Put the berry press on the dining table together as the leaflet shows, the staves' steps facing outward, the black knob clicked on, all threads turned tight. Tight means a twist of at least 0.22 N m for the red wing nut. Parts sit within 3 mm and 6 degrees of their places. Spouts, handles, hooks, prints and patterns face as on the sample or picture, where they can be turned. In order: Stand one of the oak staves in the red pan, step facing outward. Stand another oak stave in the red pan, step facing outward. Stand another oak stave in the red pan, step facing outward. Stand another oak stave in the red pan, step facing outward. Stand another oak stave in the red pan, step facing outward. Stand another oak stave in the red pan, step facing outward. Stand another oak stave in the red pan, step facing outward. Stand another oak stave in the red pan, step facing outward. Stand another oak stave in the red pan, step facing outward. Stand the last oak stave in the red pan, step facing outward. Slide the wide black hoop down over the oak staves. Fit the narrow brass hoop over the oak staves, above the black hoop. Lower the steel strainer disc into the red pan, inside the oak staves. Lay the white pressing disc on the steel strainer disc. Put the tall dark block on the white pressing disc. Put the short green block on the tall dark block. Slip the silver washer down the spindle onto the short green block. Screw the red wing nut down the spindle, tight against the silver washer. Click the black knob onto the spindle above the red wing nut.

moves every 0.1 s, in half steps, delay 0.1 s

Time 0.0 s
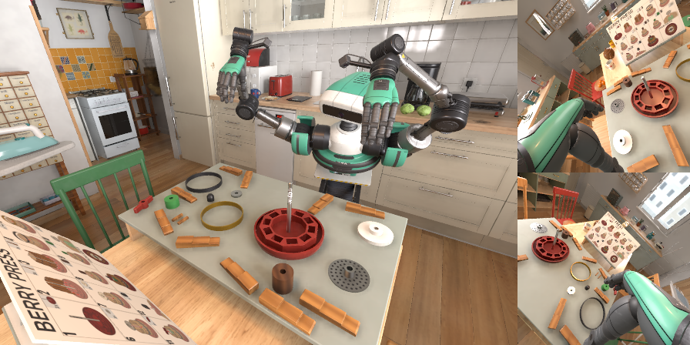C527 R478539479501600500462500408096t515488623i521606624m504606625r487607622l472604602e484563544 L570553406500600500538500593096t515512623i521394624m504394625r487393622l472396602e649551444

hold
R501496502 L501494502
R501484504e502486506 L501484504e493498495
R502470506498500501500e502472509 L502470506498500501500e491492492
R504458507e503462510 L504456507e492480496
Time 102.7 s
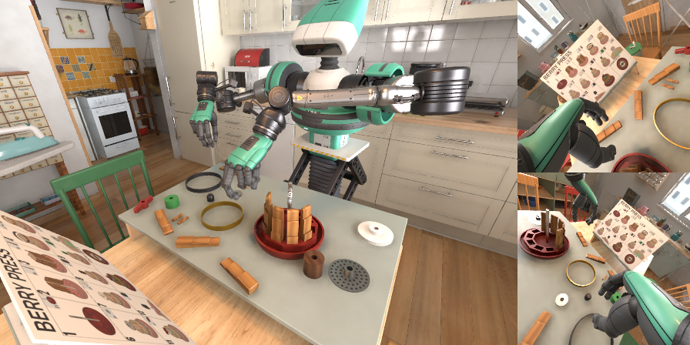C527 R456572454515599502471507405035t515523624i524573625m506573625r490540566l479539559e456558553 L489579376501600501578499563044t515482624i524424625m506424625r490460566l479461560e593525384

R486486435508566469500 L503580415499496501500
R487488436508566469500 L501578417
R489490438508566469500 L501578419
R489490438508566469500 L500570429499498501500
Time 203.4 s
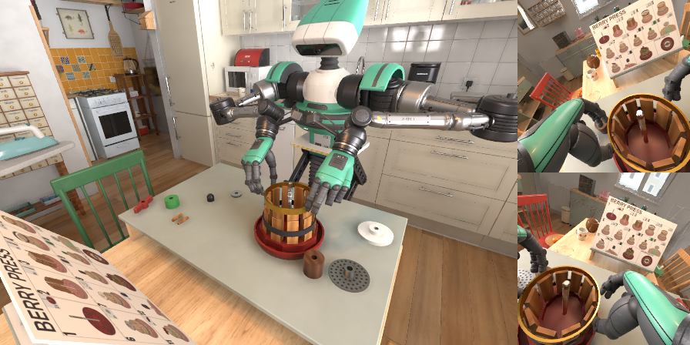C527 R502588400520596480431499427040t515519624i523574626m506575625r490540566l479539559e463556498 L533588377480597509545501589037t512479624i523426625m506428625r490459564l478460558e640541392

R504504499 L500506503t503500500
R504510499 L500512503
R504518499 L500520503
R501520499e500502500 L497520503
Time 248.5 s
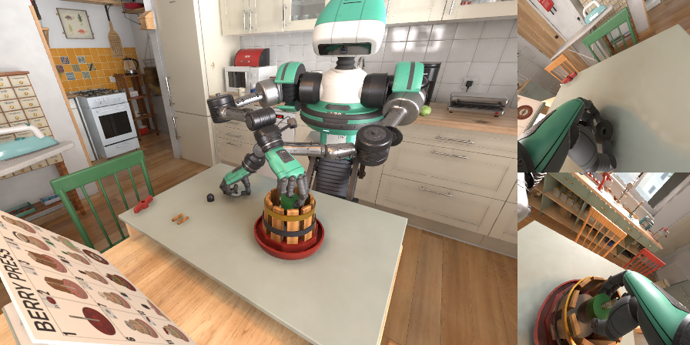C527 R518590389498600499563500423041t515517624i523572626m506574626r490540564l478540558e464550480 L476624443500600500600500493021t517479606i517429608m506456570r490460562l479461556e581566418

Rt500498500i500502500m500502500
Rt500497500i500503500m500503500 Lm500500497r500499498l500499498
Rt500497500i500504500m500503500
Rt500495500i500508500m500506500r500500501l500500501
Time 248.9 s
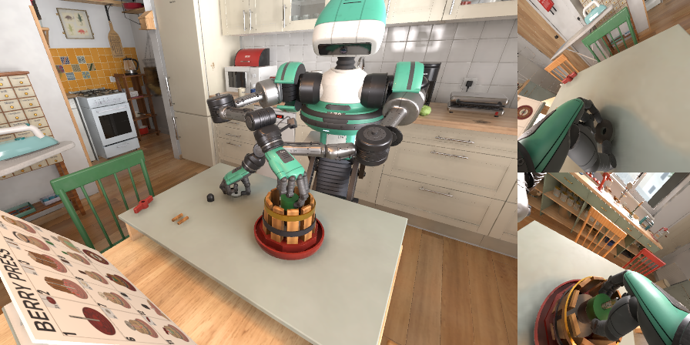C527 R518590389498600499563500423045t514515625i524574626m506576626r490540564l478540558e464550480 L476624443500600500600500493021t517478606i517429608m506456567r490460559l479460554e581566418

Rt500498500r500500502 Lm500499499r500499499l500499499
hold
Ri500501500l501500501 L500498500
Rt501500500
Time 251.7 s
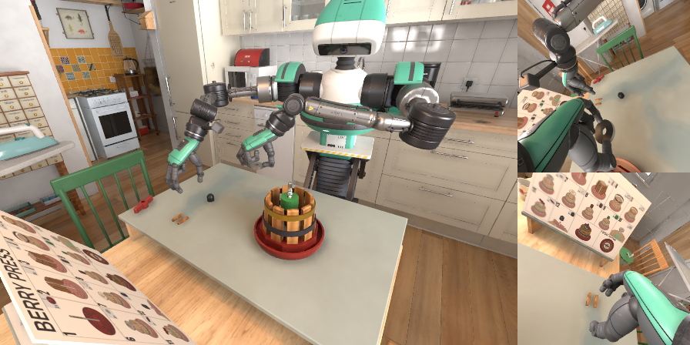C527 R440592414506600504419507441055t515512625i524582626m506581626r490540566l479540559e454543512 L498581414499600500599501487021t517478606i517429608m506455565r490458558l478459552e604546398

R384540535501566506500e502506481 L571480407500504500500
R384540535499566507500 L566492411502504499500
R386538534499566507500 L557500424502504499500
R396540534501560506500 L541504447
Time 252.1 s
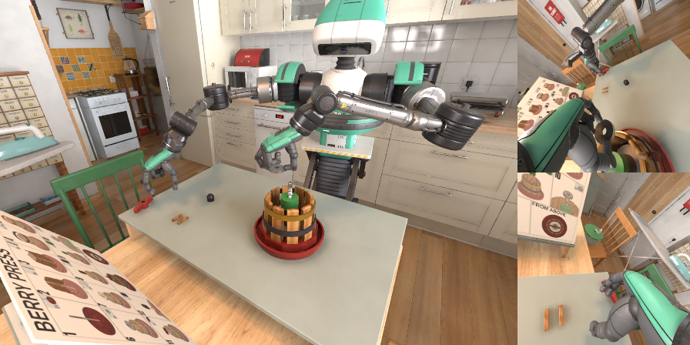C527 R416600421504600501401504485055t515512625i524582626m506582626r490540566l479540559e455545509 L512576396499600500599501484021t517478606i517429608m506455565r490458558l478459552e617546395

R414540528501550506500 L525504468499502498500
R436534519500536504500 L511506486
R463524511499522503500 L505504496
R484514503499510503500
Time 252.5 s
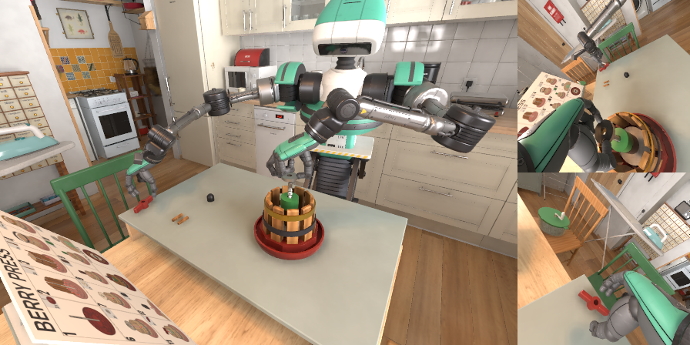C527 R398608428501600500402501521055t515512625i524582626m506582626r490540566l479540559e456549500 L518577388500600500598500483021t517478606i517429608m506455565r490458558l478459552e621547395

R496508500 L502498499
R498502501
R500500500500500500500
hold
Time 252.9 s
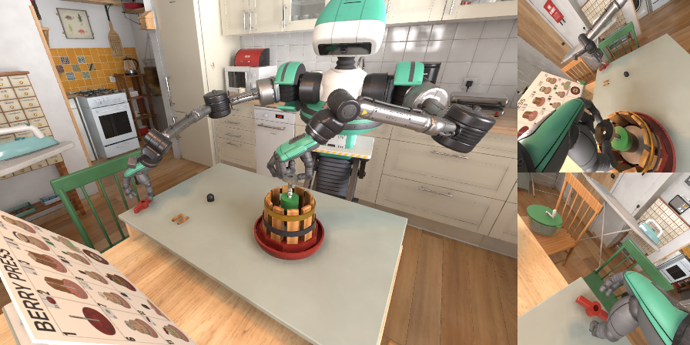C527 R395610428500600500403500526055t515512625i524582626m506582626r490540566l479540559e457550498 L518578387500600500599500483021t517478606i517429608m506455565r490458558l478459552e621548395

hold
R502506499 L501502502
R502516499 L504504503502500499500
R503526501 L504506503
R503530501 L503506501502500499500
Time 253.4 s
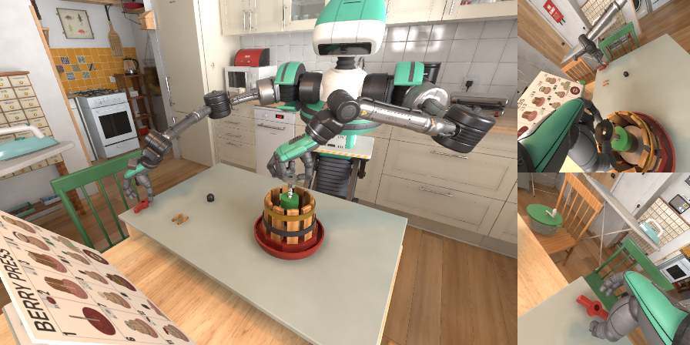C527 R395612428500600500403500526055t515512625i524582626m506582626r490540566l479540559e457550498 L518578388501600500599500483021t517478606i517429608m506455565r490458558l478459552e622548395

R503526501 L499508498
R500516500 L498508496
R500506500 L499510498
L500510500
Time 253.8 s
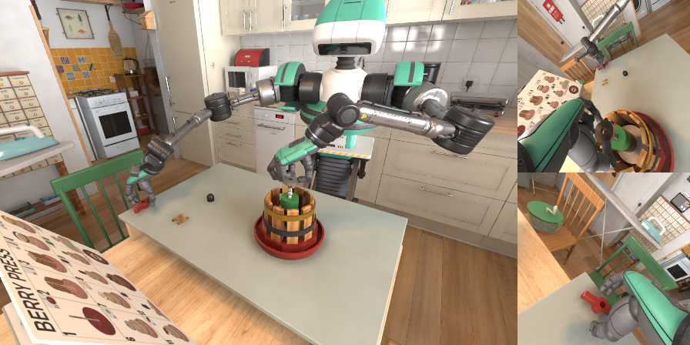C527 R395617428500600500403500526055t515512625i524582626m506582626r490540566l479540559e458552497 L518580387501600501599499483021t517478606i517429608m506455565r490458558l478459552e621549395

hold
L501502502
hold
hold
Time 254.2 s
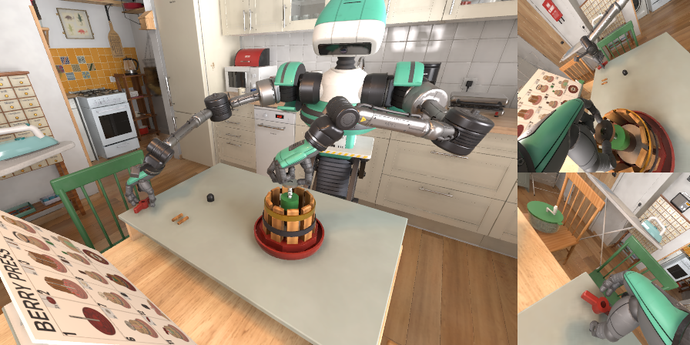C527 R396617428500600500403500526055t515512625i524582626m506582626r490540566l479540559e458552497 L518582387501600501598499483021t517478606i517429608m506455565r490458558l478459552e622549395

Rt500503500i500497500m500497500 L500500500506500499500
Rt500508500i500492500m500491500 L502504499514500498500
Rt500512500i500488500m500487500 L500508500524500495500
Rt500511500i500487500m500487500 L499514498531500494500
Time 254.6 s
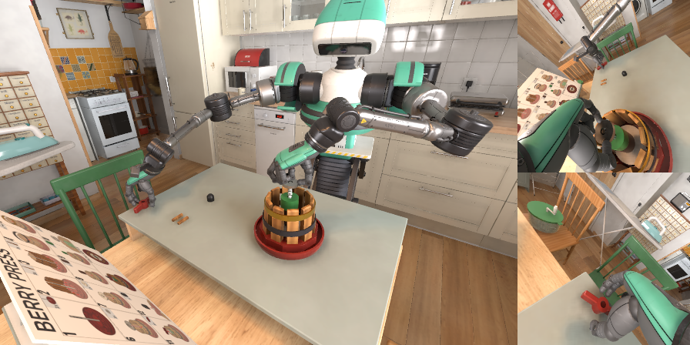C527 R396617428500600500403500526049t515515625i524579626m506578626r490540566l479540559e458552497 L518582388502600506598499483021t517478606i517429608m506455565r490458558l478459552e621550396

Rt500511500i500493500m500494500 L499518498533500495500
Rt500503500i500493500m500494500 L500524500531500494500
Rt500504500 L500526500522500496500
Rt500503499i500495499m500497499 L500526500513500498500
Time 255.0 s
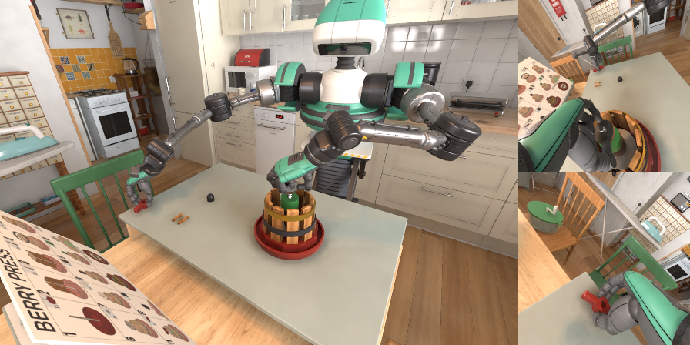C527 R396617428500600500403500526025t515527625i524567626m506567626r490540566l479540559e458552497 L518586388505596527598499483021t517478606i517429608m506455565r490458558l478459552e616553397

Rt501514496i499492497m500493497r500500498l500500498 L500520500
Rt502523492i498489496m500490495r500500497 L501514502502500499500
Rt502519494i499491497m500491496l500500497 L501506502
Rt501512497i499494499m500493498r500500497
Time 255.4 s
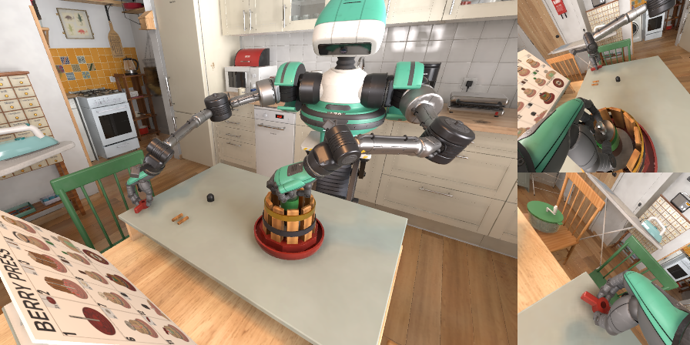C527 R396617428500600500403500526020t515529624i524563625m506564625r490540564l479540558e458552497 L518590388506594533598500483021t517478606i517429608m506455565r490458558l478459552e615556398

Ri499494498r500500497l501501498
Rt501511497m500494498l501501498
Rt501508498i499495498m500495498r500500497l500501498 Lt500499500i500504499
R500492500t501507498i500496499m500496498l500500498e498490501 Li500501500
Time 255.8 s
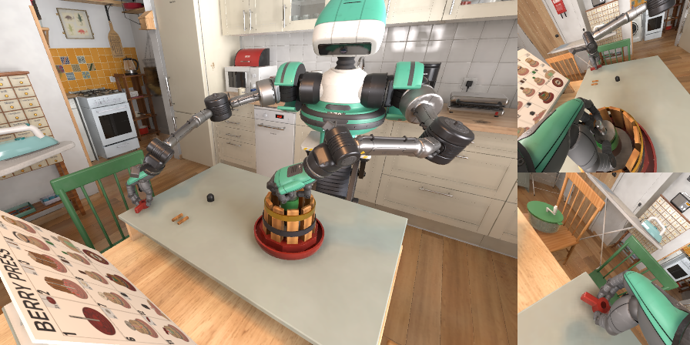C527 R396617428500600500403500526020t515529624i524563625m506564626r490540561l479540555e458552497 L518591388507594533598499482021t517478606i517429608m506455565r490458558l478459552e615556398

R506480499i500497499r500501497l500500498 Lt500501500i500499500
R522466494497496499500l500501498 Lt500502500i500498500
R541458489496492497500t501509498i499496499m499495498 Lt499503500i500498500
R566450480494486496500t501511498i499495499m499494498r499501499l500501499 L500490500t499503500i500497500
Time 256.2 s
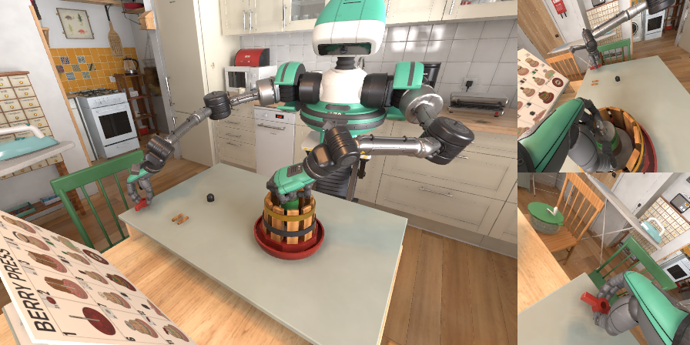C527 R397614428500600499403500525021t515528624i524563625m507564625r490541558l479541553e457550499 L518590388507594533598499482023t517479607i517428608m506455565r490458558l478459552e615556398

R589448473491482495500t501514496i499493498m499493497l500500499 L502480499t499505501i499494499m500501502r500500502l500500502
R607452469490478494500t501516496i499492498m500492497r500501499 L504460500t500503500m500501505r500501504l500501504
R615456467490478494500r500501499l500500499e495484522 L509446500498498501500t500502500m500500506
R620456463490476494500t501514496 L523432498496494500500i500499500m500500506r499500503l501502504
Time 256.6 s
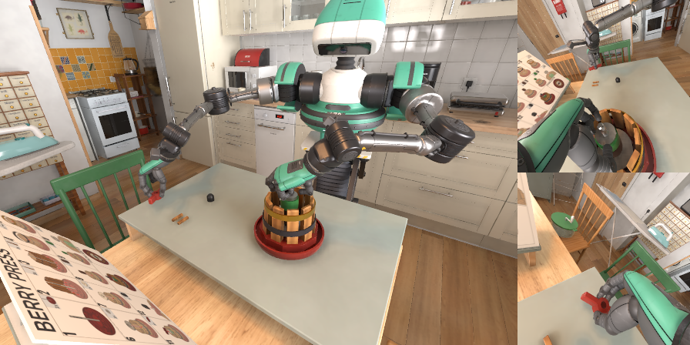C527 R414604422503600494401504513020t515529624i524563625m506564625r490542557l478542551e455548506 L519587388507594533598499482030t516484607i516422608m506456567r490459560l478459554e615555397

R620456463489476492500t501512497i498494498m500493498r500501499 L545428496493488499500m500500505r499500503e551466487
R621456465489476492500t501510497i499495498m500494498 L574434492488482499500r500500502l501501503e585470488
R621456465490476494500t501508498i499496499m500495499 L597450489486478498500r500500502l500500502e607478496
R621456462490476494500t501506498i499496499m500496498 L615470485484476499500r500500502e623486508
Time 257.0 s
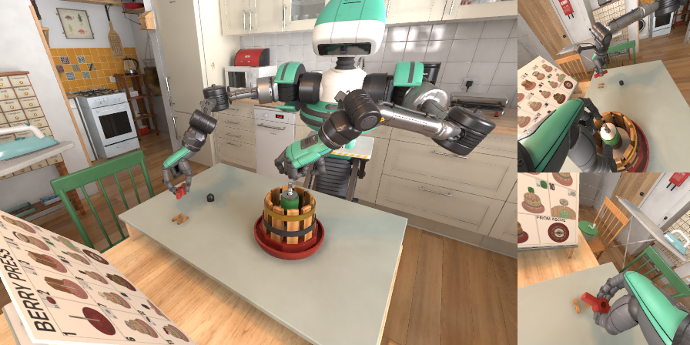C527 R438596414508599487400508496020t515529624i524563625m506564626r490543556l478542551e455545507 L527573387504596528600498490031t516484607i516421608m506456573r490459564l479461558e625548395

R620456463491476495500i499497499m500495498r500500501l501500501 L626484485484474499500
R620458463494476496500 L630494485484474499500r500501501
R620458463497478499500t501509498i499496499 L630500485483474497500
R619456461501478502500t501514497i499494499m499493498e516486431 L629508483483474497500
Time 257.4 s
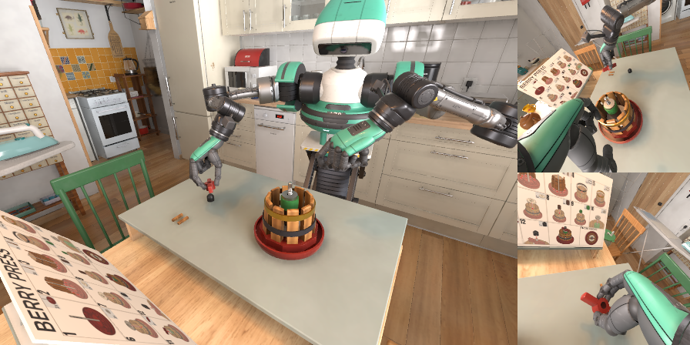C527 R463587406513598483403510479021t515528624i524563625m507564625r490543557l479542551e456545501 L551569384500599517600498509031t516484607i516421608m506456574r490459566l478461560e652546399

R619456461503480507500t502518495i499492498m499491497 L626516485483474497500
R619456461508480512500r499500499 L611522487486478498500
R621456460510482513500t501513497i499493498m500493497l500500499 L590526488488482497500
R619458461512482512500t501510498i499495499m500494498e559466396 L560524491490486498500
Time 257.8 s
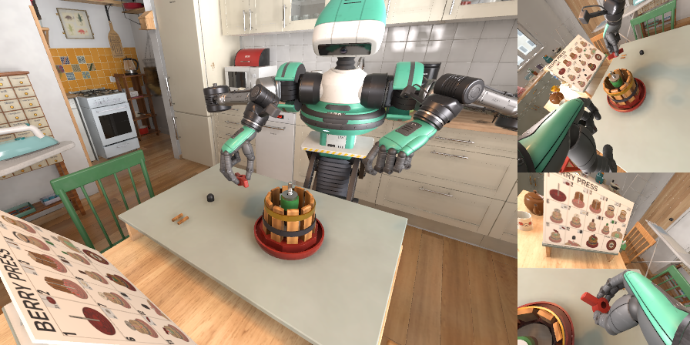C527 R487578398511599488407506465019t516529624i524563626m506564626r490543557l479542552e461542485 L577572380500600505596499527031t516484607i516421608m506456574r490460566l478461560e676543413

R615464463513482514500t501507498i499496499m500496498e566434406 L536518496
R598470469510484513500t500506499i499497499l500500501e561424429 L517512499497496499500
R577480475509488509500t500505499i499498499m500497499r500500501e554432450
R548492484504492505500t500504499m500498499r500499503l501499502e536464469 L501502502500498500500
